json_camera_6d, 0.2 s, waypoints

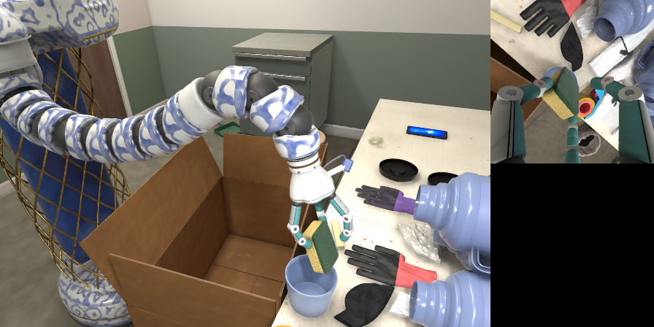R 163 141 654, 32 89 32, -15 38 -91, 67, tips 0 -42 147, 35 20 147, -36 22 147. Camera 680, -6 -85 -52
{"arm": {"position": [0.163, 0.141, 0.654], "rotation": [0.936, -0.246, -0.253, -0.148, 0.376, -0.915], "gripper": 0.067, "thumb": [0.000, -0.042, 0.147], "index": [0.035, 0.020, 0.147], "middle": [-0.036, 0.022, 0.147]}}

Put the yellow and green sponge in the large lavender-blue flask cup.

{"arm": {"position": [0.155, 0.153, 0.643], "rotation": [0.941, -0.228, -0.251, -0.149, 0.389, -0.909], "gripper": 0.065, "thumb": [0.000, -0.042, 0.147], "index": [0.035, 0.020, 0.147], "middle": [-0.035, 0.021, 0.147]}}
